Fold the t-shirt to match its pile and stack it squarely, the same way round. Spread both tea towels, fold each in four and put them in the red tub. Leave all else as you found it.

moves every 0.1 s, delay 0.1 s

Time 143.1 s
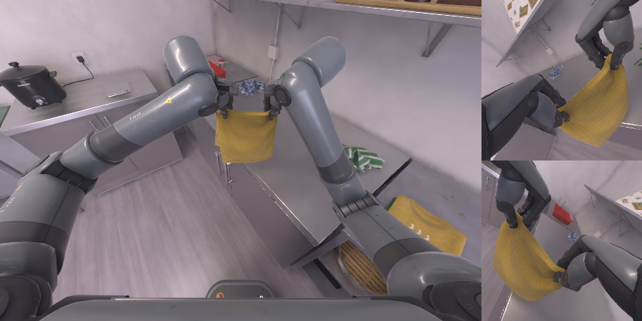C549 R526572364496599514471485595003t517533624i524552625m506552626r487548621e575598293 L492572363504599515470515406002t516466623i524447626m506448626r487452621e410571298 E500549

B500500488
B500500490
B500500491
B500500493
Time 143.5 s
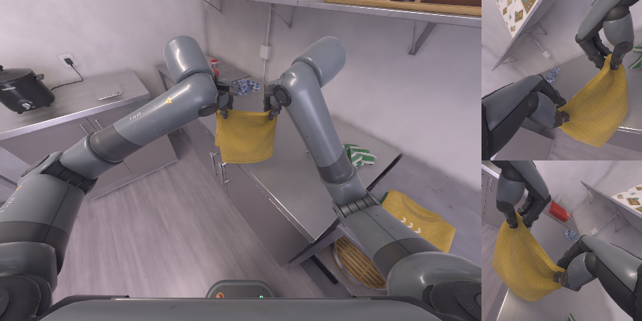C549 R526572364496599514471485595003t517533624i524552625m506552626r487548621e575598293 L492572363504599515470515406002t516466624i524447626m506448626r487452621e409571298 E500549

B500500494
B500500496
B500500497
hold
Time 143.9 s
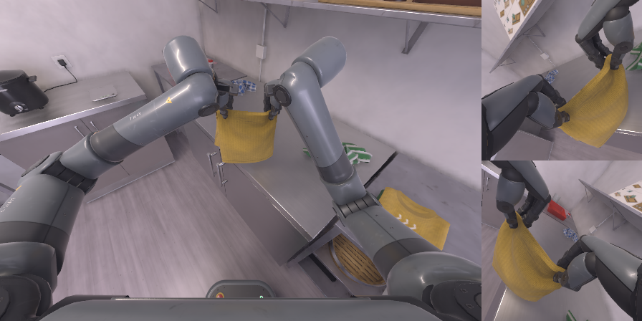C549 R526572364496599514471485595003t517533624i524552625m506552626r487548621e575598293 L492572363504599515470515406002t516466624i524447626m506448626r487452621e410571298 E500549

hold
hold
hold
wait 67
B501500500
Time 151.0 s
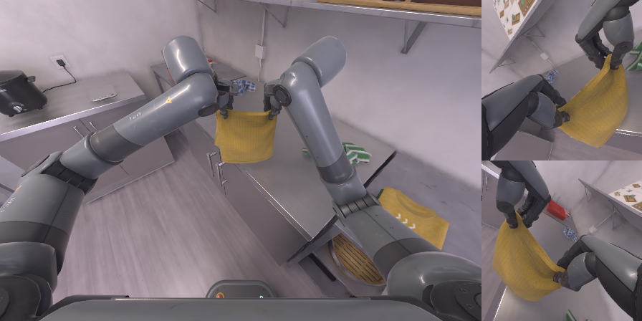C549 R526572364496599514471485595003t517533624i524552625m506552626r487548621e575598293 L492572363504599515470515406002t516466624i524447626m506448626r487452621e410571298 E500549

B509500500
B523500500
B533500500
B534500500
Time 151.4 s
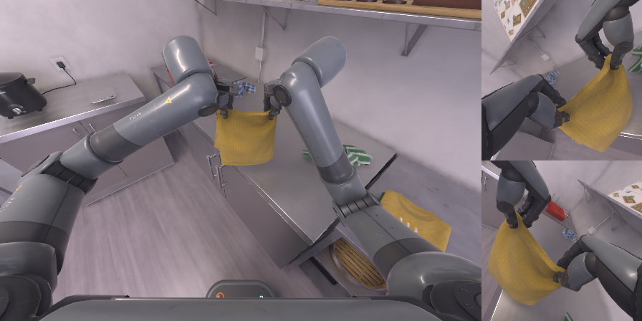C548 R526572364496599515471484595002t517533624i524552625m506552626r487548621e575598294 L492571364504599515470516406002t516466624i524447626m506448626r487452621e410571298 E500549

B525500500
B511500499
B501500494
B499500485
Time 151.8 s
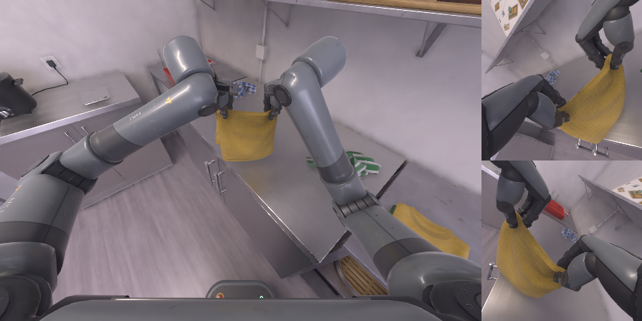C549 R526574362496599513471486595003t517533624i524551625m506552626r487548621e576598289 L492573362504599513470514406002t516466624i524447626m506448626r487452621e410571293 E500549

B500500474
R502499499 L503499499 B501500465
B503500457
R502506510 B505500449
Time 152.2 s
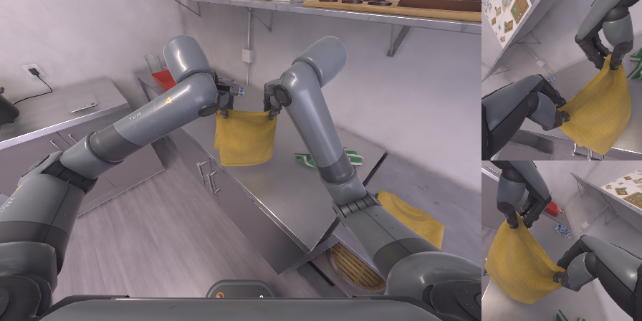C548 R526571364496599516471484594002t517533624i524551625m506552626r487548621e576598296 L493571364504599516470516406002t516466624i524447626m506448626r487452621e410571301 E500549

B505500443
L501497495 B504500437
B504500431
B504500426
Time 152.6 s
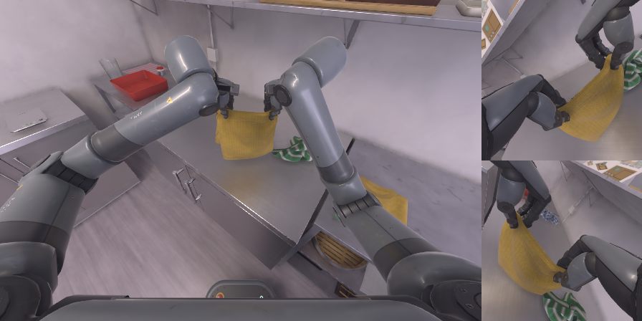C549 R526573364496599514471485595002t517533624i524551625m506552626r487548621e576598293 L493572363504599514470515406002t517466624i524447626m506448626r487452621e410571298 E500549

R501501502 L500501502 B505500422
B506500421
B506500418
B505500418
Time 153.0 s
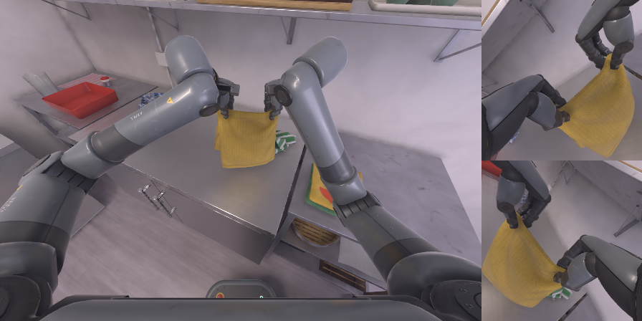C549 R526573363496599514471485595002t516533624i524551625m506552626r487548621e574598294 L493572363504599514470515406002t517466624i524447626m506448626r487452621e408571294 E500549

L501498498 B505499418
B505499420
B505499423
B505500428
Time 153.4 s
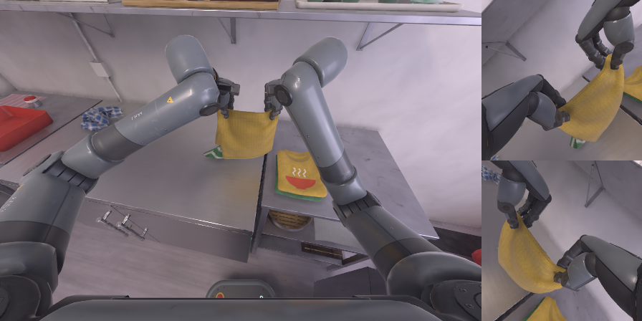C549 R526572364496599514471485595002t516533624i524551625m506552626r487548621e573598295 L493572364504599514470515406002t517466624i524447626m506448626r487452621e408571295 E500549

B505500432
B504500438
B503500445
L499500499 B503500454
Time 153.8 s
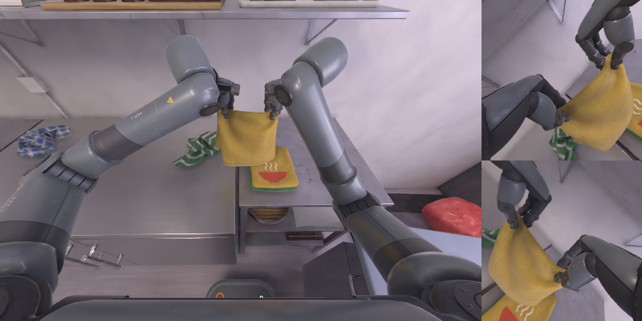C549 R526572364496599514471485595002t516533624i524551625m506553626r487548621e574598294 L493572364504599514470515406002t517466624i524447626m506448626r487452621e408571296 E500549

B503500461
R498500500 B502500470
L498500500 B502500479
L498499499 B501500489
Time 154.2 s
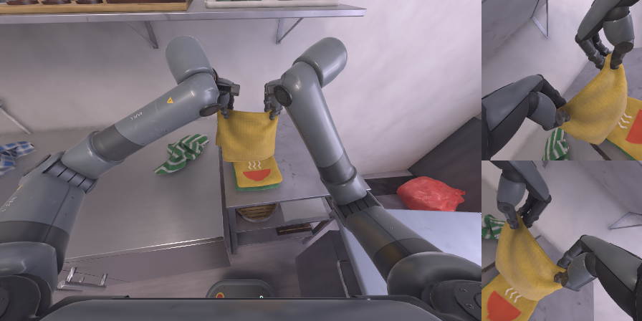C549 R526573364496599514471485595002t516533624i524551625m506553626r487548621e575598294 L493572363504599514470515406002t517466624i524447626m506448626r487452621e409571297 E500549

R498499499 L498499499
hold
hold
hold
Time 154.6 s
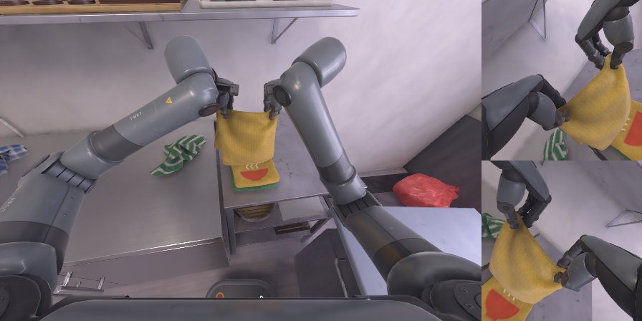C549 R526572364496599515471485595002t516533624i524551625m506553626r487548621e576598293 L493572363504599515470515406002t517466624i524447626m506448626r487452621e410571298 E500549

L500500500
hold
hold
hold
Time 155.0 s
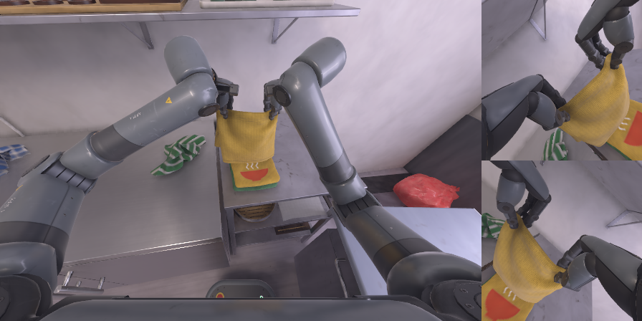C549 R526572364496599514471485595002t516533624i524551625m506553626r487548621e575598293 L492572363504599515470515406002t517466624i524447626m506448626r487452621e409571298 E500549

hold
hold
hold
hold
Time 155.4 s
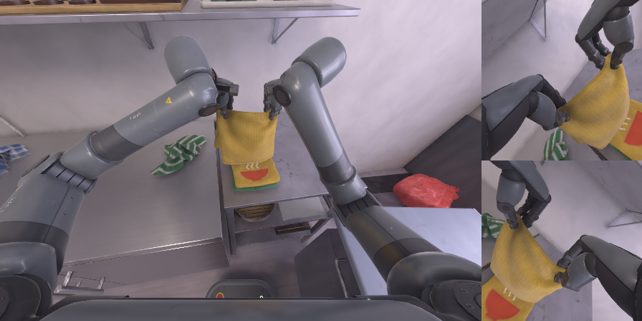C549 R526572364496599514471485595002t516533624i524551625m506553626r487548621e575598293 L492572363504599515470515406002t517466624i524447626m506448626r487452621e410571298 E500549

hold
hold
hold
hold
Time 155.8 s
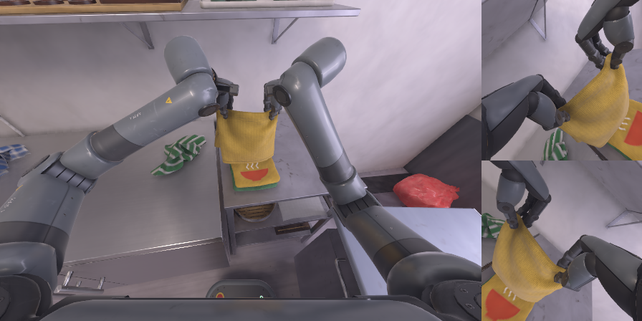C549 R526572364496599514471485595002t516533624i524551625m506553626r487548621e576598293 L492572363504599515470515406002t517466624i524447626m506448626r487452621e410571298 E500549

hold
hold
hold
hold
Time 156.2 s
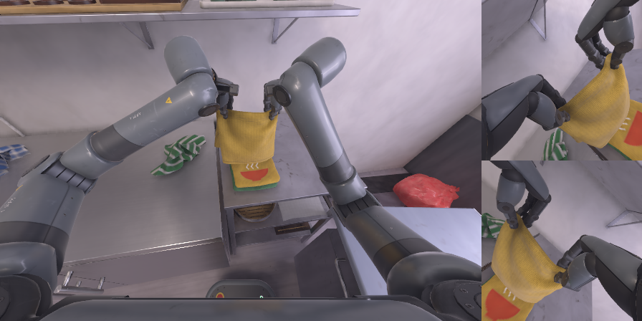C549 R526572364496599514471485595002t516533624i524551625m506553626r487548621e575598293 L492572363504599515470515406002t517466624i524447626m506448626r487452621e410571298 E500549

hold
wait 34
R502501505501499500500 L502501503501499500500
R503501510503498501500 L503501507503498499500
R505502512504498502500 L504502509504498499500
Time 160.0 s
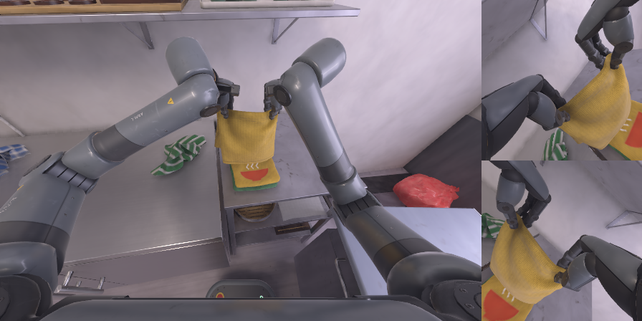C549 R526573365496599516470484594002t515533624i524551625m506553626r487548621e576598293 L493573365504599516471516406002t517466624i524447626m506448626r487452621e410571298 E500549

R505503513504497502500 L505503509504498499500
R505503515504497501500 L505503509504497499500
R505503515504497501500 L504503510504497499500
R505504516504497502500 L504504512505497499500
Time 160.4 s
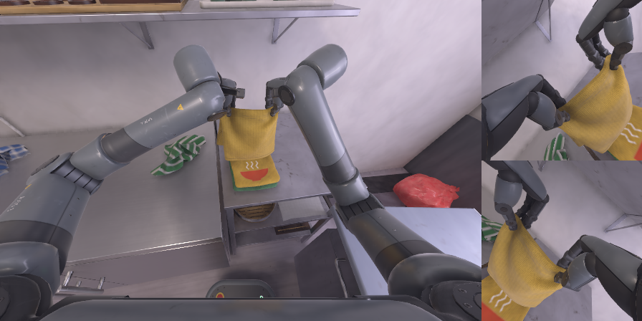C549 R528574371493598520467478592002t515533624i524551625m506553626r487548621e577599292 L495573368505598521475522406002t517466624i524447626m506448626r487452621e412572299 E500549

R505504516505496503500 L504504513505497499500
R504504517506496502500 L504505513505496499500
R504504517506496502500 L504505513506496499500
R503506518506496503500 L502506513507496499500
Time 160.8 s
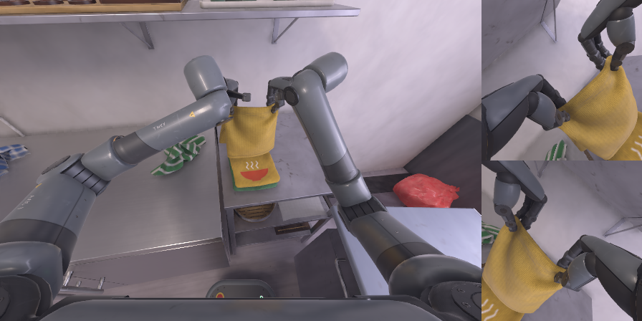C549 R530575378489596527463471588002t515533624i524551625m506553626r487548621e579600291 L497575374505596528480529406002t517466624i524447626m506448626r487452621e414574300 E500549

R501506518506496503500 L501507514506496499500
R500506518505497502500 L499507515506497499500
R499507519505498502500 L497507517505498499500
R497508520504498502500 L496507519504499499500
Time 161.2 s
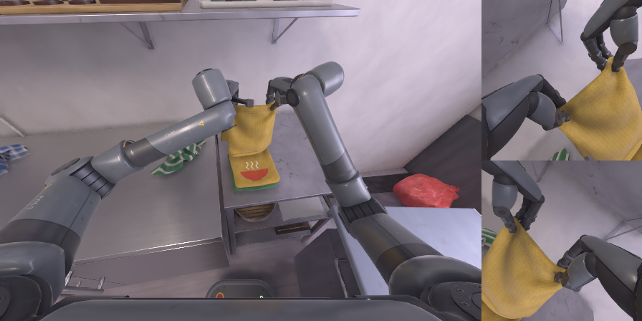C549 R530578386484593533459463584002t515533623i524551625m506553626r487548621e579600290 L497578381505593537486537408002t517466623i524447626m506448626r487452621e416576300 E500549

R496508522504499501500 L496508521504499499500
R496508523503500501500 L496510522504500500500e501499501
R497510522503500502500 L495510522504500500500e501499501
R497510519504500502500 L495509520503500499500
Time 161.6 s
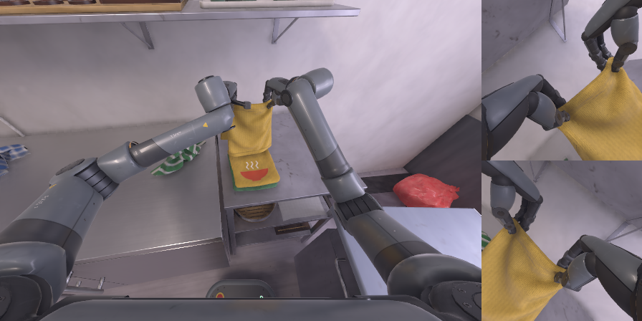C549 R528582397481590538459457581002t515533623i524551625m506553626r487548621e577599292 L495582392505590543488543411002t517466623i524447626m506448626r487452621e417577300 E500549

R497511515 L497511516503500499500
R498511509503500501500 L498511510503500500500
R500511505503500501500 L499511504503500500500
R501512501 L500511501
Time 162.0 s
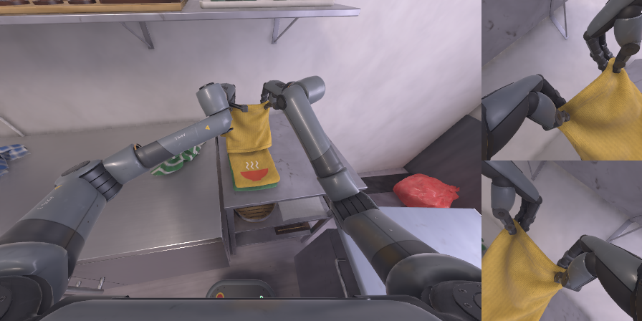C549 R527587403479588542460453579002t515533623i524551625m506553626r487548621e575600292 L494587398506588546488547412002t517466623i524447626m506448626r487452621e418579300 E500549

R500512499 L500512499
R500511498 L500512498
R500510497 L500511497
R501508493501500501500 L500509493501500500500
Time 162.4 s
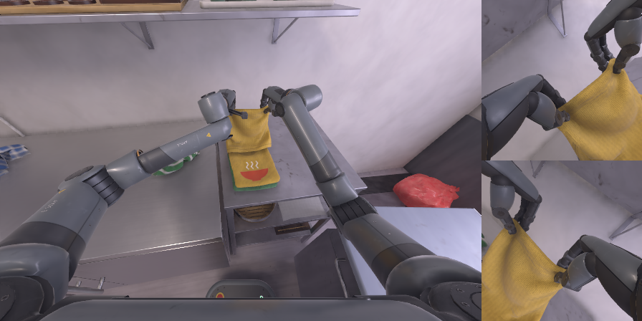C549 R527592403479588543460452578002t515533623i524551625m506553626r487548621e574602290 L494592398506588547489548413002t517466623i524447626m506448626r487452621e418582299 E500549

R502506487502500501500 L502506487502500500500
R504505479502500501500 L503504480502500500500
R505503474 L504504474502500500500
R505503472501500501500 L505503471502501500500e491507490
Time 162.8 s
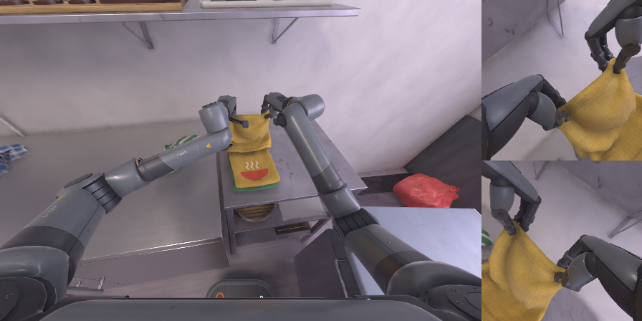C549 R528595397478587545461450577002t515533623i524551625m506553626r487548621e576607284 L495595391506587549489550414002t517466623i524447626m506448626r487452621e417585296 E500549

R505504472502500501500 L505504472502501500500e491506491
R504505475 L504505476502500500500e494508491
R503505479501500501500 L504506478e496508492
R503506482501500501500 L504506481501500500500e496507492
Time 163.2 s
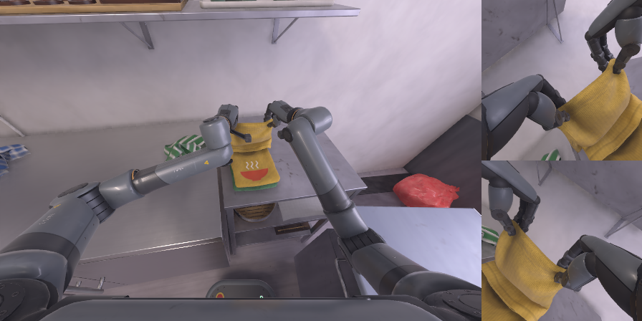C549 R530597385477585547462448576002t515533623i524551625m506553626r487548621e579613274 L497597380507585552488553416002t517466623i524447626m506448626r487452621e413589291 E500549

R503508483501500501500 L503508483501500500500e497508492
R503508483 L503508484501500500500e497508492
R502508484501499500500 L503508484501500499500e497507493
R502508486 L503508486502500500500e497506493
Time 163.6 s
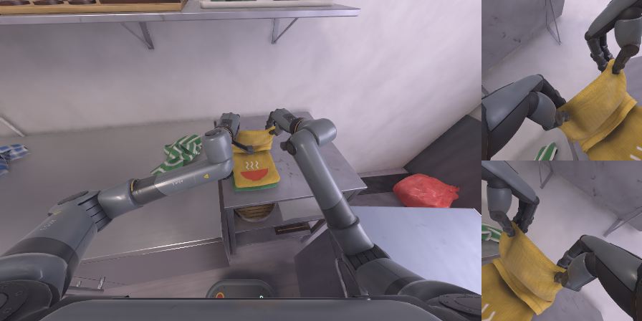C549 R532600378476584548462446575002t515533623i524551625m506553626r487548621e580617266 L499600373507584554489554417002t517466623i524447626m506448626r487452621e412592288 E500549

R502508488501500501500 L502509487e498506493
R502508489 L502508488501500500500e498506493
R502508489501500501500 L502508489e498505494
R502507490 L502507490
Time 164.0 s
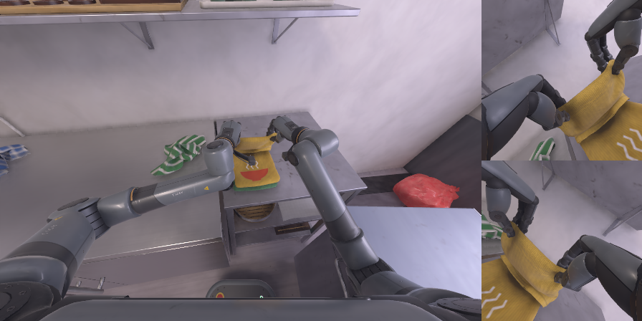C549 R532604373475583550463444574002t515533623i524551625m506553626r487548621e581620259 L499604367507583555489556418002t517466623i524447626m506448626r487452621e411595285 E500549

R501507491 L501506491501500500500
L501504495
R500501498
R500500500
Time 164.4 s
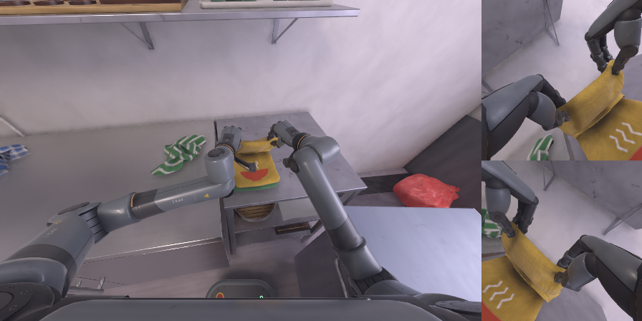C549 R533606370475583550463444574002t515533623i524551625m506553626r487548621e582621254 L500606364507582556489557418002t517466623i524447626m506448626r487452621e411597283 E500549

L500500500
R500500500501500500500
hold
hold
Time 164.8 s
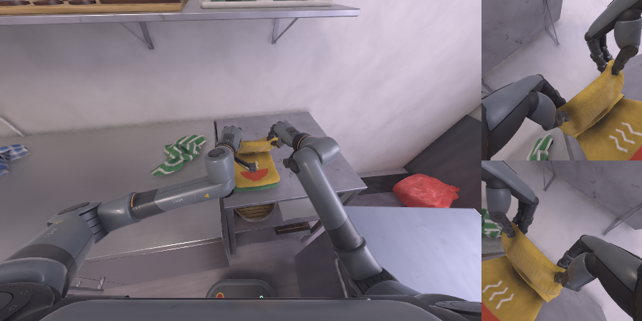C549 R533606370475582551463443574002t515533623i524551625m506553626r487548621e582621254 L500606364507583556489556418002t517466623i524447626m506448626r487452621e411597283 E500549

hold
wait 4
R500492502 L499492502
R500484504 L499484504
R500479505 L499480505
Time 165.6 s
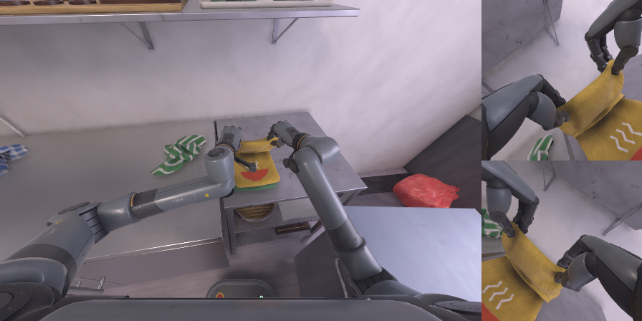C549 R533605370475582551463443574002t515533623i524551625m506553626r487548621e582621255 L500605365507583556489556418002t517466623i524447626m506448626r487452621e411597283 E500549

R499479506 L499478506
R499477508 L499476508e501489510
R498475510 L498476510e501488511
R498475512 L498475513e501488511
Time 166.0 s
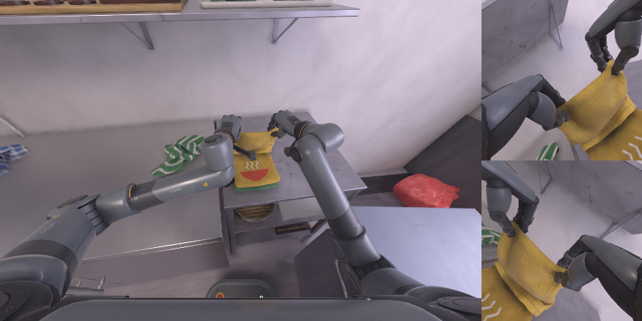C549 R532595373475582551463443574002t515533623i524551625m506553626r487548621e582618262 L499595367507583556489556418002t517466623i524447626m506448626r487452621e411593287 E500549

R498475514 L497475515e502488511
R497475516 L497475516e503487511
R497476517 L497476517e503488510
R497477519 L496477519e504487510
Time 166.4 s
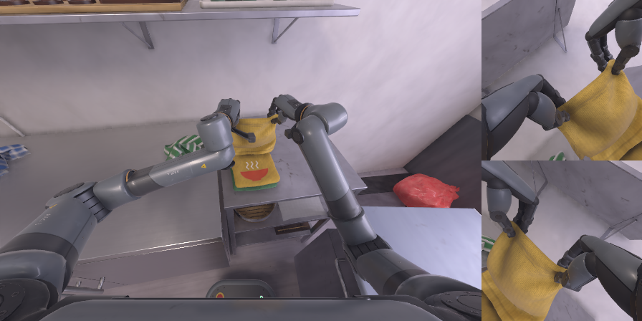C549 R531585379475583550463444574002t515533623i524551625m506553626r487548621e581613273 L498585373507583556488556418002t517466623i524447626m506448626r487452621e412588292 E500549

R497479521 L496478521500500499500e504487510
R496480524 L496480525e506487511
R496481528 L495481528e507487511
R495484531 L494484530501500500500e507487510
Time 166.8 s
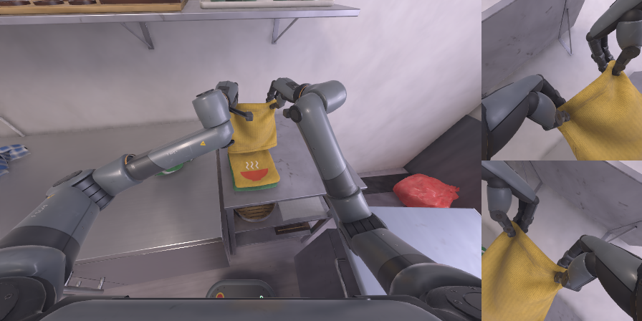C549 R530575389475583550463444574002t515533623i524551625m506553626r487548621e579606284 L497575383508583555489556418002t517466623i524447626m506448626r487452621e414582297 E500549

R495489532 L494488531e507488509
R494495532 L494494532
R495501531 L493500532
R495505529 L494505529
